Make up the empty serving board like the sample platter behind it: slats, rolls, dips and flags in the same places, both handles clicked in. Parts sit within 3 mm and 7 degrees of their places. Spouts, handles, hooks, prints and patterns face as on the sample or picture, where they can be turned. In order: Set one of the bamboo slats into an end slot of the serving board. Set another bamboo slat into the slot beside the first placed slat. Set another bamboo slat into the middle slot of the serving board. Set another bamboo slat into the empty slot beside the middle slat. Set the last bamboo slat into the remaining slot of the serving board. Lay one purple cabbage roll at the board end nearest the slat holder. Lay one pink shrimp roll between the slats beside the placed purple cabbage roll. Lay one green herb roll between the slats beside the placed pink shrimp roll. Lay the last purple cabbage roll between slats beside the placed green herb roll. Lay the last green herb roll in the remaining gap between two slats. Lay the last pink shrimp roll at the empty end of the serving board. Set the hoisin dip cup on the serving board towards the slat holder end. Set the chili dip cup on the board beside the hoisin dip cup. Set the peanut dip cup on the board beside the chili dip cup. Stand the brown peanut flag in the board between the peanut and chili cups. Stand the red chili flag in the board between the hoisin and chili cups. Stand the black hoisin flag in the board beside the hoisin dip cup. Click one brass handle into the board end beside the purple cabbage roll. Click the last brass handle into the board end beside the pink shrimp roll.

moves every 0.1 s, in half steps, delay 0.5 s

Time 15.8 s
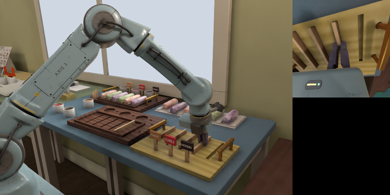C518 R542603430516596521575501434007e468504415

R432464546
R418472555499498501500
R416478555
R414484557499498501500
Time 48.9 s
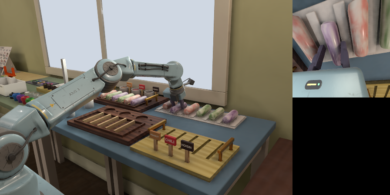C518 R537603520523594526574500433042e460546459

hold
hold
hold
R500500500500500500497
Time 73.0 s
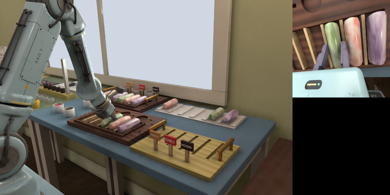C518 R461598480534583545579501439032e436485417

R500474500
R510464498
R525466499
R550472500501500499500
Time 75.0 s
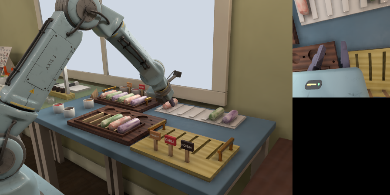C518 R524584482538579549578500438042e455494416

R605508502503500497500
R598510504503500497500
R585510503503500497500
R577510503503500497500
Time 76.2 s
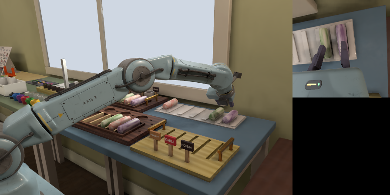C518 R585590484542574553578500438042e490547424

hold
hold
R499514499500504500500
R500528497500506500500
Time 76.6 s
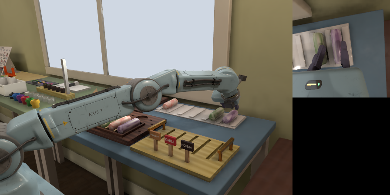C518 R589592484543573553578500437042e493556423

R499532499
R499530501
R497524503
R497520503
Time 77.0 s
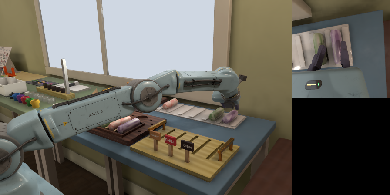C518 R588592484543573553578500437042e492555423

R499512501
hold
hold
hold
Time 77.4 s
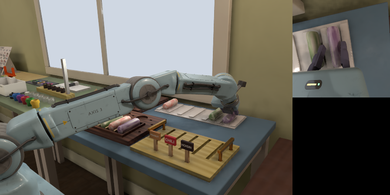C518 R588599484544573552576500435042e492554424

R500500500500500500493
hold
hold
hold
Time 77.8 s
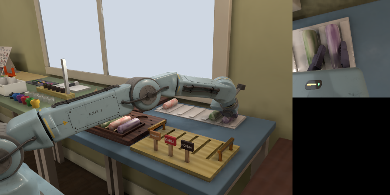C518 R588602485544573552576500435042e492554424

hold
hold
R500500500500500500497
hold
R500500500500500500497
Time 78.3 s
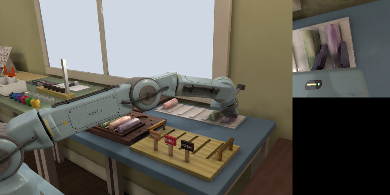C518 R588602485544573552576500435035e492554424

hold
hold
R500488500
R499474499
R494460500
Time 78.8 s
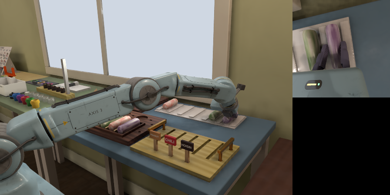C518 R588602485544573552576500435032e492554424

R489454500
R475460501
R459470500
R448474500
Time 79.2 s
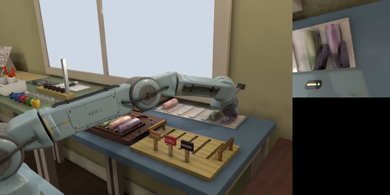C518 R588599485544573552576500435031e491553424

R436478501
R422478501
R410480503
R397484505501500501500
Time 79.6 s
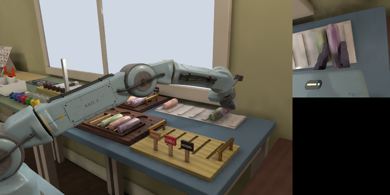C518 R584591485544573552576500436031e489543424

R391488502
R390490501
R390492504
R390494504
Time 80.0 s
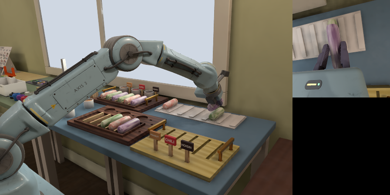C518 R568586485544573552577499436031e479523423

R390496504500498503500
R390498504
R391498505
R390500507
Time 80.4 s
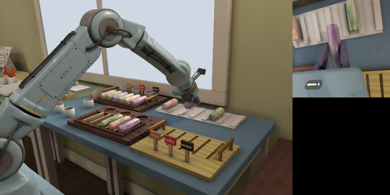C518 R544583486544572553577500436031e467505418

R388500505e461472483
R390502504e460474490
R391504505501498501500e459476497
R390506507e459480503
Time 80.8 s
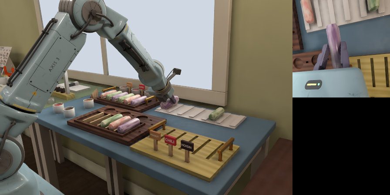C518 R517582486543573553577501436031e455492411

R388506505
R390508504500500500500
R394512505
R397518505
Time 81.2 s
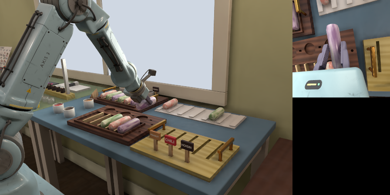C518 R492582487543573554578501437031e446486409

R411522504
R434526504500498500500
R459530503
R482528502
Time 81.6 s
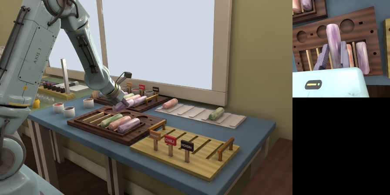C518 R471584487543573554578501437031e439483410

R496522502501500501500
hold
R501502499
hold
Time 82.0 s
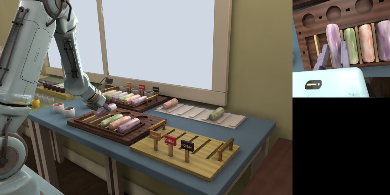C518 R453589488542573554578501438031e434483415

hold
R500498497
R497498494501502499500
R498502496
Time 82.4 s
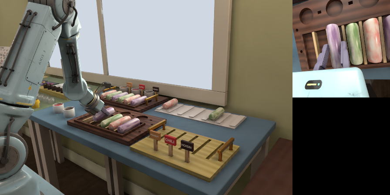C518 R452593488542572555578502438031e436485419

R499506499
R500510500
R500514500
R500516500
R500512500
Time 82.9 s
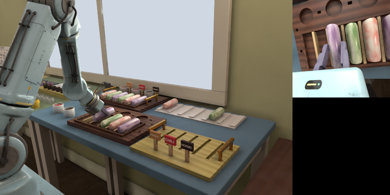C518 R452593487543572555578502437031e436485418

R500506500
R500502500
hold
hold
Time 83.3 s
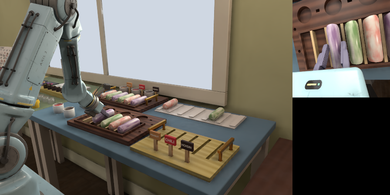C518 R451595487543572555578502437031e438487420

R500500500500500500511
hold
hold
hold
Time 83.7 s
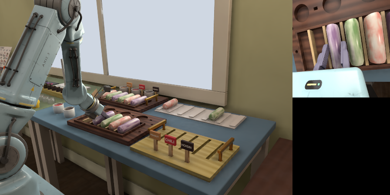C518 R452597487543572555578502437031e439488422

R500490500
R501474499
R510464498
R527466501499500501500
R551472501
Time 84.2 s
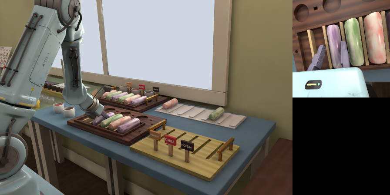C518 R452597487543572555578502437042e439488422

R574476503497500500500
R592482504496500502500
R598486504497500503500
R602488502
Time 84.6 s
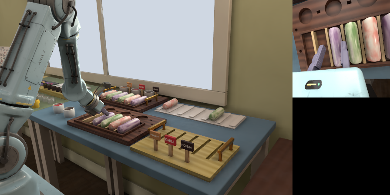C518 R452592487543572555578501437042e436485418

R602492505499500501500
R602494505496500502500
R601494504496500502500
R601494504
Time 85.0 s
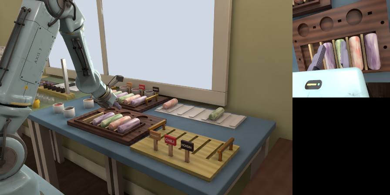C518 R470586488542574553578501437042e439484412

R603496504499500501500
R602498505497500503500
R599500508
R601502504497500500500
